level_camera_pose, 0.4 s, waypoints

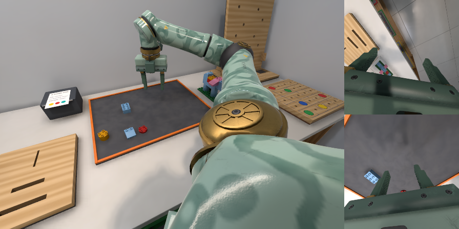R -74 286 529, 1 100 1, 100 -1 -4, 58. L -347 153 -94, -1 100 0, -29 0 -96, 110. Base. Head -73 39. Camera 389, 0 64 77, 100 0 0
R481571382501600501600499496058 L413538226499600500471500404110 B500500500 E500500

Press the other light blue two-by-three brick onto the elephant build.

R452583374500600501593500536058 L413538226500600501471500404110
